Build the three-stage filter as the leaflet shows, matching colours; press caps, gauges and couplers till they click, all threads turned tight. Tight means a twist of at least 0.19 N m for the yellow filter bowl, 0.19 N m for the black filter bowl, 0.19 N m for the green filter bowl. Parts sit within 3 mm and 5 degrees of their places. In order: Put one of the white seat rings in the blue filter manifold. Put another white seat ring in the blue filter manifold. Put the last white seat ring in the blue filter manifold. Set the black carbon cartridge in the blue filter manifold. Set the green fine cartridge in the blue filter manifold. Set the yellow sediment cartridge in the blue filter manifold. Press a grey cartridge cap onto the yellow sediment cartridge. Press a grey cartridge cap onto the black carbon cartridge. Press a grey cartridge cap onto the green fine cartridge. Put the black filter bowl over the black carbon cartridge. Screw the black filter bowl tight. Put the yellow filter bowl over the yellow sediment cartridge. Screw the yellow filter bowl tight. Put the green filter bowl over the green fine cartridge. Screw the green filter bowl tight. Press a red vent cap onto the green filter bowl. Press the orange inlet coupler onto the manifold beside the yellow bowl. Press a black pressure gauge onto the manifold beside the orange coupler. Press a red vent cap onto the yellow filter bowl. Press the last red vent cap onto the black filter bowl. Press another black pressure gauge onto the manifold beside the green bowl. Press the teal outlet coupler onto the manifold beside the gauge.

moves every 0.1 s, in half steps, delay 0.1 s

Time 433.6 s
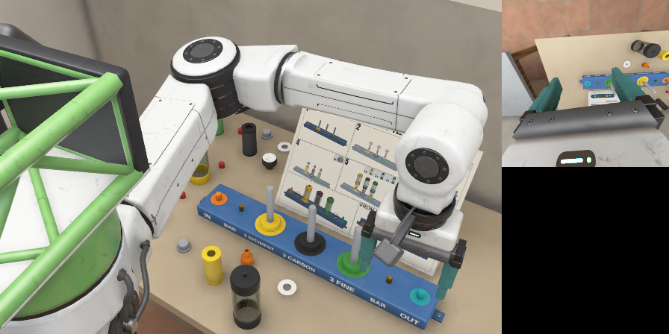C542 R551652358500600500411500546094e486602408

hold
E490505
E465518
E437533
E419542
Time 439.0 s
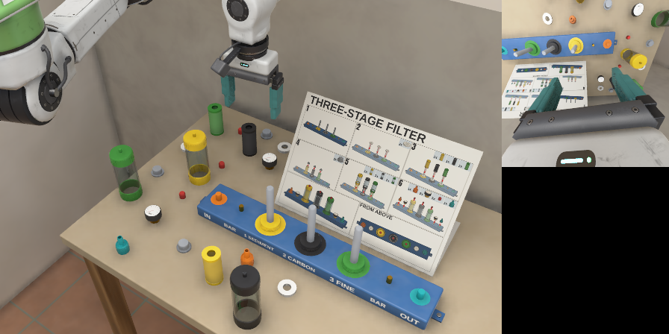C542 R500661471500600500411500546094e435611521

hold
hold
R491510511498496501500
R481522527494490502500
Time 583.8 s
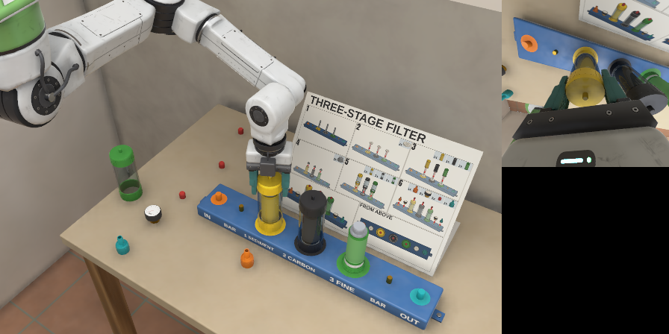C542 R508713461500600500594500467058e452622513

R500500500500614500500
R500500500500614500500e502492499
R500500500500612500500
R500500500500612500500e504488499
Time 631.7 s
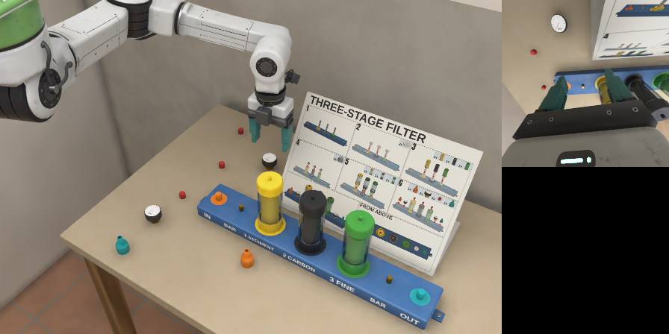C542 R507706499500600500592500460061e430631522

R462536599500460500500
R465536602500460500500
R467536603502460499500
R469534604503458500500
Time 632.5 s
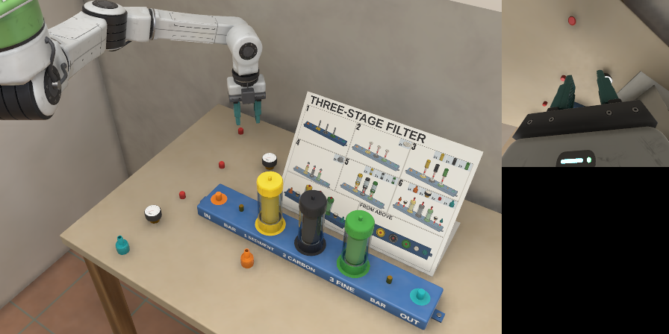C542 R493723543500600499598500520043e417640523

R478554593502464499500e518536487
R480560581502468499500e529534485
R486556554501478502500
R492544528501490502500
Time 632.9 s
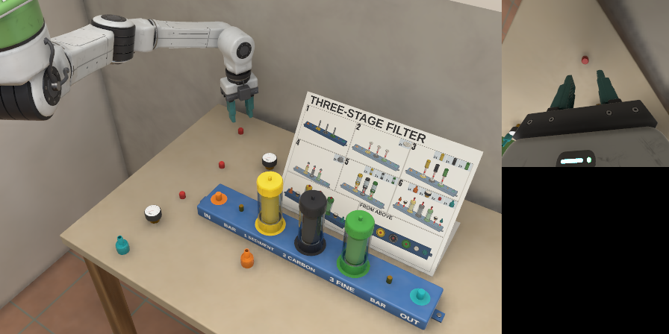C542 R489735560500600499591501542043e423647520

R499526508
R501510502502500499500
hold
hold
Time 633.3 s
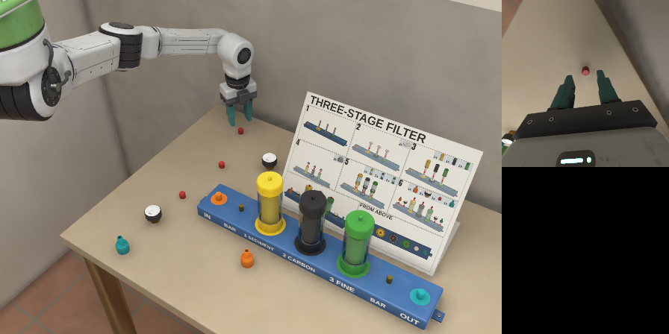C542 R489738561500600500590500543043e424649519

hold
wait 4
R502496499
hold
hold
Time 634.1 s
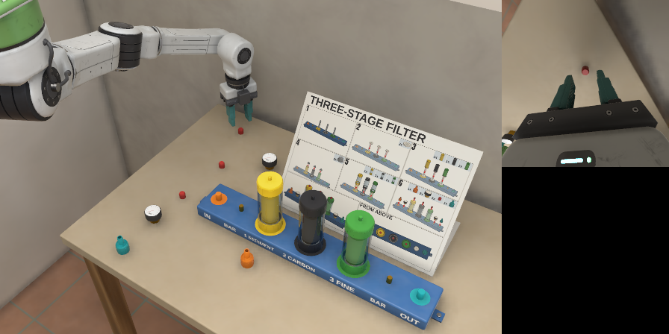C542 R489738561500600500590500543043e424649519

R500500500
hold
R500504500
R500518500
R499536498
R499546498
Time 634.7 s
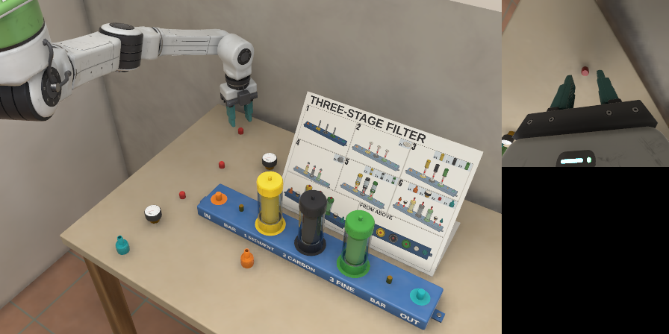C542 R489740561500600500590500543043e426652517

R500546500
R500528500
hold
hold
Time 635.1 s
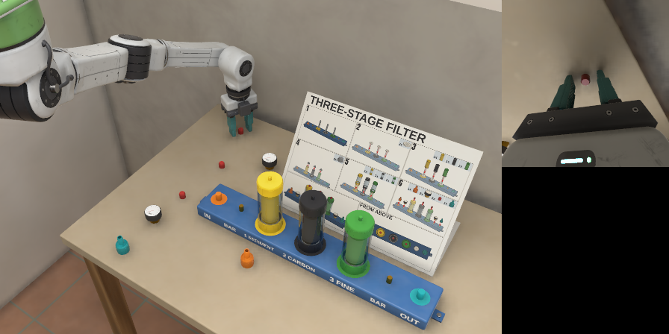C542 R489748561500600500590500543043e429655515

R500500500500500500465
hold
hold
hold
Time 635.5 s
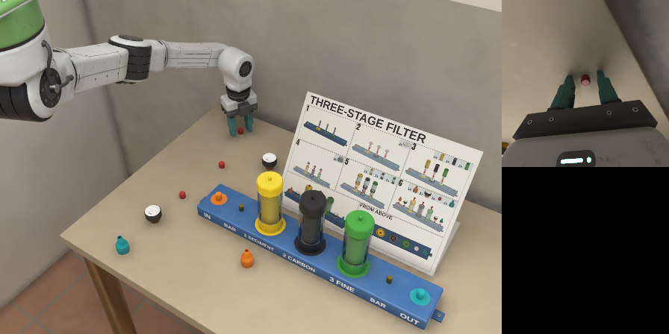C542 R489748561500600500590500543038e429655515

hold
hold
hold
hold
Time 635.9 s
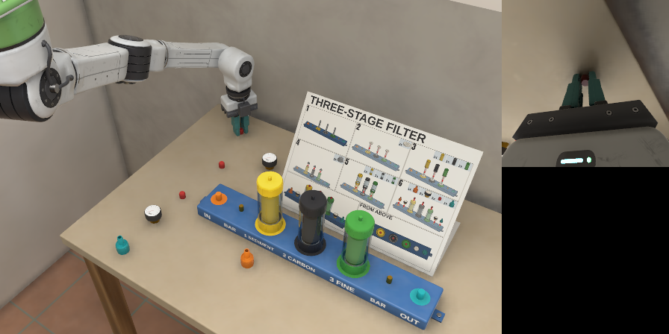C542 R489748561500600500590500543016e429655515

hold
hold
R505484488
R509466471
R514454446
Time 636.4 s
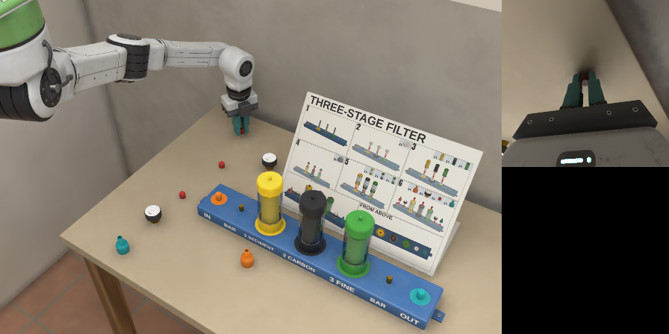C542 R490745558500600500590500543016e426654517

R517452422e462466523
R523450408
R525452401
R526454398
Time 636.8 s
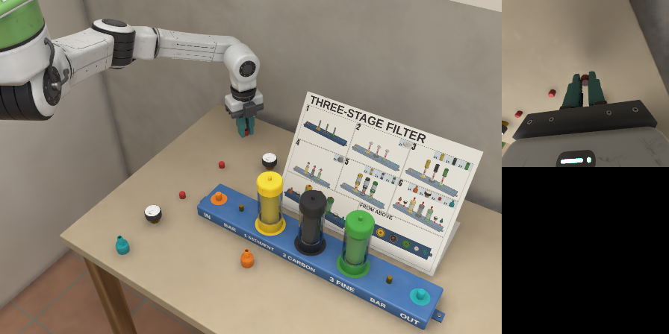C542 R494735540500600500590500543016e419647521

R527456400
R527456400e515474505
R530458400
R531458402
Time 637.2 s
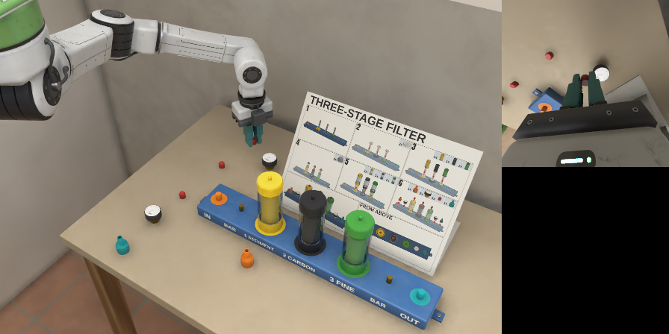C542 R500726519500600500590500543016e421642522

R534458402
R538456403
R539458405e555480490
R542458405e562478486
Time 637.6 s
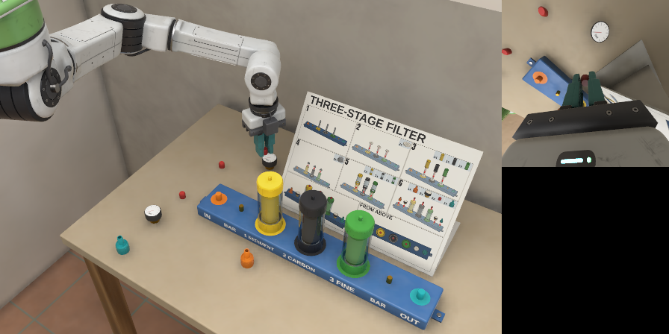C542 R508717498500600500590500543016e431639520

R543458407e565482480
R546458407e567484476
R550458411e574482470
R553458412
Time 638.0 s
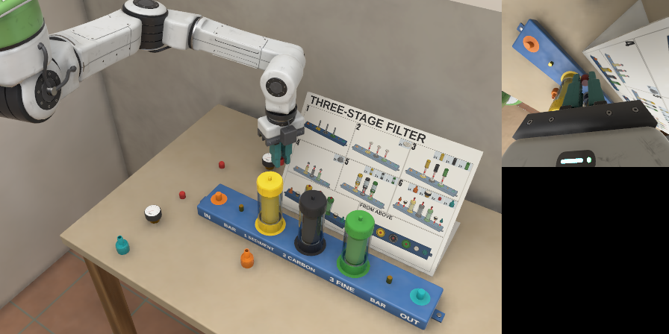C542 R518708478500600500590500543016e445634515

R556458412
R558458415
R561458418e579476447
R562458419
